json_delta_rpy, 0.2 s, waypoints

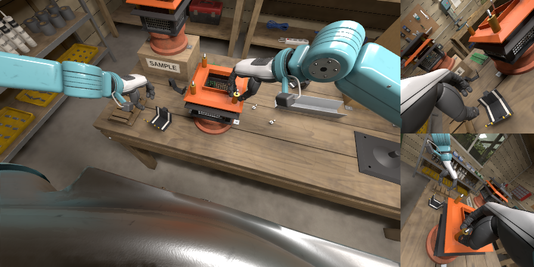R 466 -2 237, 4 12 -99, 50 86 12, 10, tips 15 34 124, 24 59 126, 6 58 125. L 429 300 153, 6 0 -100, -99 10 -6, 37, tips 15 -21 124, 24 -73 126, 7 -73 125. Base. Camera 141 18 574, 45 13 -88, 27 -96 0

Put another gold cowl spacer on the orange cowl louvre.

{"right": {"position": {"x": 0.0, "y": 0.0, "z": 3.0}, "grip": 0.12, "thumb": {"thumb_x": -0.2, "thumb_y": -0.6, "thumb_z": -0.1}, "index": {"index_x": -0.2, "index_y": 0.7, "index_z": -0.1}, "middle": {"middle_x": 0.0, "middle_y": 2.0, "middle_z": 0.0}}, "left": {"position": {"x": 0.0, "y": -0.1, "z": 0.1}, "grip": 0.39, "thumb": {"thumb_x": 0.1, "thumb_y": 0.3, "thumb_z": 0.0}, "index": {"index_x": 0.0, "index_y": -0.1, "index_z": 0.0}, "middle": {"middle_x": 0.0, "middle_y": -0.1, "middle_z": 0.0}}, "base": {"forward": 0.0, "left": 0.1, "turn_left": 0.0}}
